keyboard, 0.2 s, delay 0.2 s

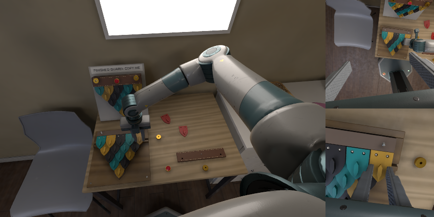R -119 711 391, 0 100 0, 99 0 11, 28. L -361 78 376, 0 100 0, 93 0 37, 128. Base. Head -21 50. Camera 768, 0 77 64, 100 0 0

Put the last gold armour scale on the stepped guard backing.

R> d11 r14 s3 q1
